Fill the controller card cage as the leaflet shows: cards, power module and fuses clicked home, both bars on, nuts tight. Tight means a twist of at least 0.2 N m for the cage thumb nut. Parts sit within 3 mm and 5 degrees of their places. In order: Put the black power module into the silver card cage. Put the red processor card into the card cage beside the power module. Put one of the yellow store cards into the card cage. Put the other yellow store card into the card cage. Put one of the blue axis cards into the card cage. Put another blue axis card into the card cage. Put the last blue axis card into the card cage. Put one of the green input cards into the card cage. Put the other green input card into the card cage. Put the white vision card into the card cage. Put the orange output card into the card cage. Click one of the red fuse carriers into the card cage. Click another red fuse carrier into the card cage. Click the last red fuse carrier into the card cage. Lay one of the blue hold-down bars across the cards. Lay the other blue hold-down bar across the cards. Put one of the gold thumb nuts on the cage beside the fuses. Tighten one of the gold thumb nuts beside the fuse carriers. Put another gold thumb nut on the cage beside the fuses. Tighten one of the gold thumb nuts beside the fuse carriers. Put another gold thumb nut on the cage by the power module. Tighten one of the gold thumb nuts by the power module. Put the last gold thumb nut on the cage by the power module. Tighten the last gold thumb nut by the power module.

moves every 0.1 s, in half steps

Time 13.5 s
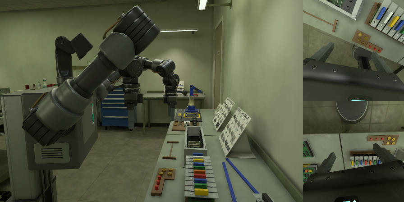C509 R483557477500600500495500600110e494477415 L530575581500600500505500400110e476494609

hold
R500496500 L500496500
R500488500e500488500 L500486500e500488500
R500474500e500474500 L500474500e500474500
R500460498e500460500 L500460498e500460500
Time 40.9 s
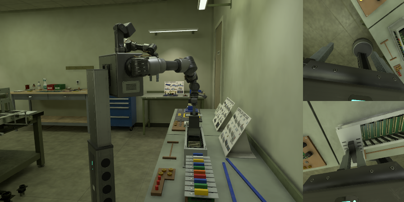C509 R584597702500600500484500401016e564501650 L507535787500600500550500413110e446453787

R502536500
R500552500
R498562500
R496560498
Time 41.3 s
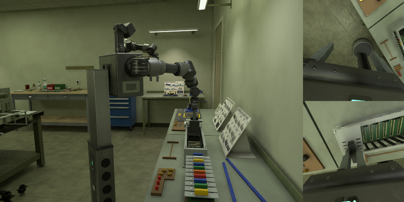C509 R585607702500600500484500401016e562509652 L507535787500600500550500413110e446453787

R498546500
R500532498
R498524500
R498518500
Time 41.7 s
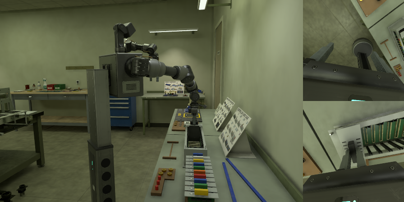C509 R584616702500600500484500401016e560516653 L507535787500600500550500413110e446453787

R500518500
R500518498
R500518498
R500518500
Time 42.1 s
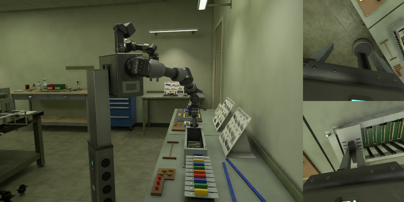C509 R584620702500600500484500401016e559519654 L507535787500600500550500413110e446453787

R500518500
R500518500
R500522500
R500522500
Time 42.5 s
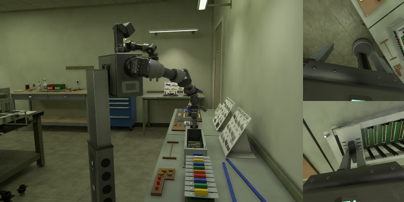C509 R584622702500600500484500401016e556522656 L506535786500600500550500413110e446453787

hold
hold
R500506500
R500494500
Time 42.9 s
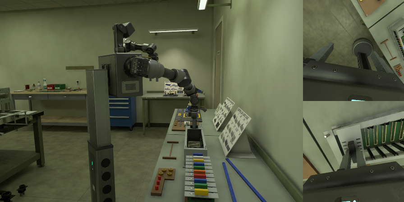C509 R584622702500600500484500401016e557522656 L506535786500600500550500413110e446453787

R500492500
R500490500
hold
hold
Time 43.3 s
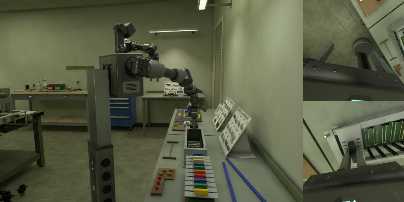C509 R584622702500600500484500401016e558521655 L507535787500600500550500413110e446453787

hold
R500496500500500500514
R500498500
hold
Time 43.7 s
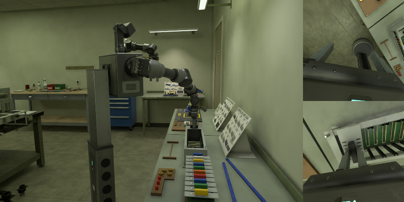C509 R584622702500600500484500401027e557521655 L507535787500600500550500413110e446453787

R498500500
hold
hold
hold
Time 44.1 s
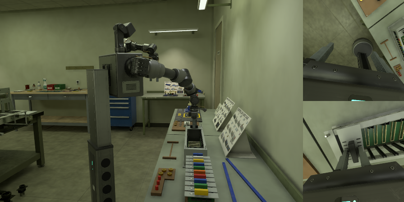C509 R584622702500600500484500401030e557521655 L507535787500600500550500413110e446453787

hold
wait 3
R502500498
hold
hold
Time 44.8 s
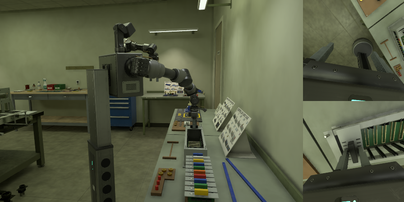C509 R584622702500600500484500401030e557521655 L507535787500600500550500413110e446453787

hold
R500468496
R499440486
R496434452
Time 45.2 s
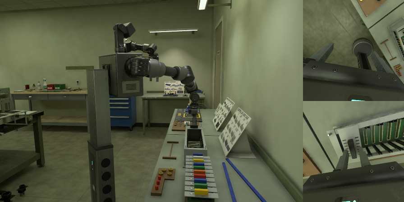C509 R584615701500600500484500401030e561516652 L507535787500600500550500413110e446453787

R488454412
R484474385
R482490377
R482500377
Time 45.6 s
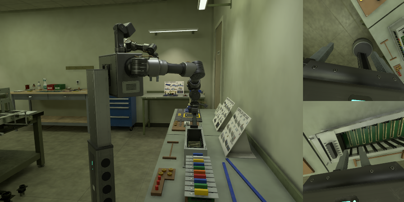C509 R581610679501600500484500401030e574508630 L507535786500600500550500413110e446453787

R480500377
R480500379
R480500377
R482502377
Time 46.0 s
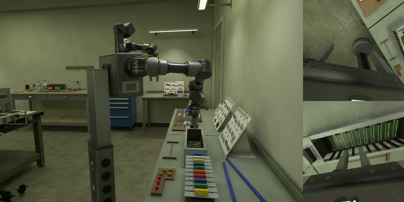C509 R578610658501600500484500401030e580507607 L507535787500600500550500413110e446453787

R482502375
R482500377
R482500379
R482500381
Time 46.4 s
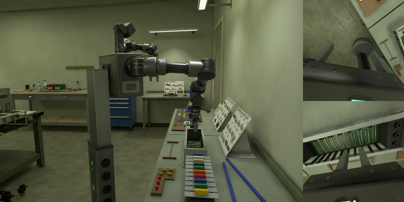C509 R574610631500600500484500401030e580506583 L507535787500600500550500413110e446453787

R482500379
R482500377e468488381
R480500381e456502378
R480500379e444508375
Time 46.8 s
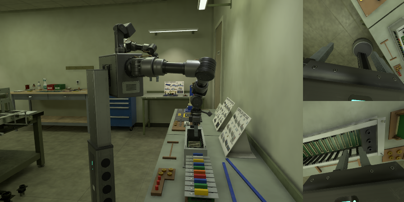C509 R570610606500600500484500401030e573506559 L507535787500600500550500413110e446454787

R482500379
R482500379
R482500379
R482500379
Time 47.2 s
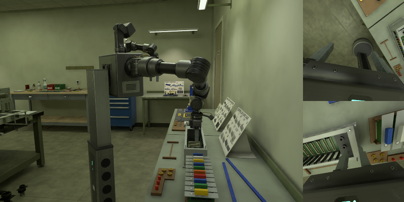C509 R567610582500600500484500401030e559506535 L507535787500600500550500413110e446453787

R482500381
R482500379
R482500379
R482500377500500500500
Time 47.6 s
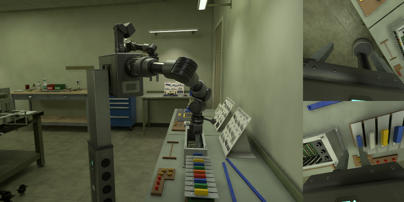C509 R563610558500600500484500401030e539506517 L507535787500600500550500413110e446453787

R482500379
R482500379
R482500381
R482500379
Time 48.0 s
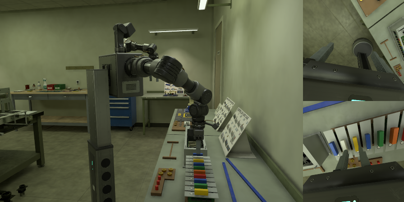C509 R560610534500600500484500401030e521504508 L507535787500600500550500413110e446453787

R484500379
R484500379
R482500379
R482500381
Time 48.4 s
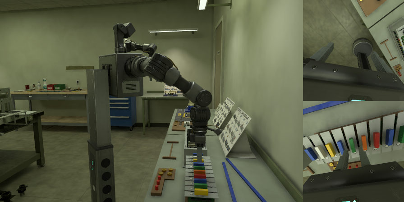C509 R556610510500600501484500401030e510502504 L507535787500600500550500413110e446453787

R482502385e478500495
R488516410
R491530440
R497524472
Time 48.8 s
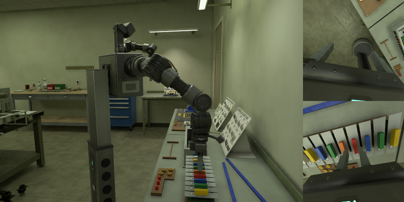C509 R554614494500600500484500401030e509503504 L507535786500600500550500413110e446453787

R500510490
hold
hold
hold
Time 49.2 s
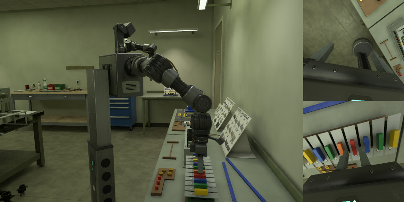C509 R554614493500600500484500401030e509503504 L507535787500600500550500413110e446453787

hold
R500518500
R498536500
R498544500
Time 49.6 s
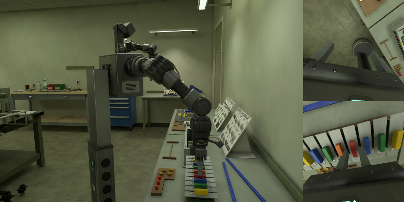C509 R554619493500600500484500401030e511504504 L507535787500600500550500413110e446453787

R498538500
R500522500
R500508500
hold
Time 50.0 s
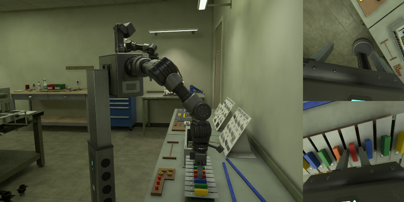C509 R554623493500600500484500401030e515506506 L507535787500600500550500413110e446453787

R498500500500500500470
hold
hold
hold
